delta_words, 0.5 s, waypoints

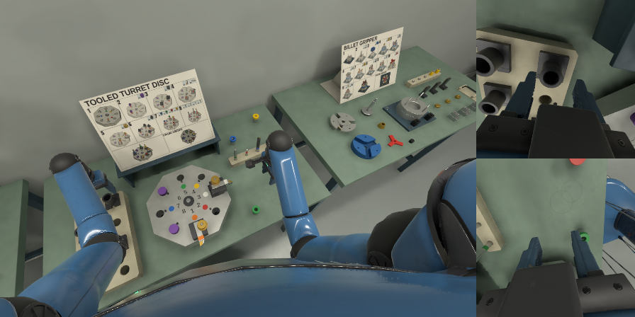R 122 742 379, -1 100 0, 43 1 -90, 46. L -528 787 326, 0 100 0, 90 0 44, 56. Base. Head -11 58. Camera 1718, 0 85 53, 100 0 0

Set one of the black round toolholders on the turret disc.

R right 37 down 3 tipaway 0 L up 1 tipaway 0 B500500500 E501500
